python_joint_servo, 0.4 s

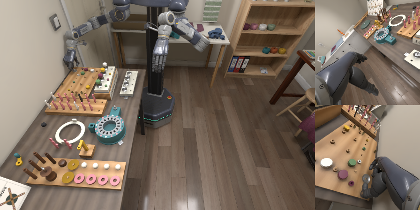R joints 90 68 -87 87 75 -55 -11, 476 -469 887, 1 0 -100, 100 8 0, 29, tips 16 16 107, 16 77 108, 6 44 74, -10 40 66, -22 39 60. L joints 41 82 -56 93 56 -97 38, 559 203 1097, 0 0 -100, -100 0 0, 96, tips 15 12 123, 21 -106 124, 4 -106 125, -13 -107 122, -28 -104 102. Torso joints 567. Base. Camera 1361 421 1629, -67 -18 -72, -27 96 1
right.servo_j([1.570, 1.195, -1.510, 1.514, 1.303, -0.962, -0.191])
right.gripper.move(0.029)
right.move_thumb(0.016, 0.016, 0.107)
right.move_index(0.016, 0.077, 0.108)
right.move_middle(0.006, 0.044, 0.074)
right.move_ring(-0.010, 0.040, 0.066)
right.move_little(-0.022, 0.039, 0.060)
left.servo_j([0.710, 1.429, -0.974, 1.631, 0.974, -1.689, 0.666])
left.gripper.move(0.096)
left.move_thumb(0.015, 0.012, 0.123)
left.move_index(0.021, -0.106, 0.124)
left.move_middle(0.004, -0.106, 0.125)
left.move_ring(-0.013, -0.107, 0.122)
left.move_little(-0.028, -0.104, 0.102)
torso.move(0.567)
base.move(0.000, 0.000, 0.000)

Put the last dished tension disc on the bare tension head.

right.servo_j([1.561, 1.168, -1.534, 1.478, 1.245, -0.918, -0.218])
right.move_little(-0.021, 0.039, 0.060)
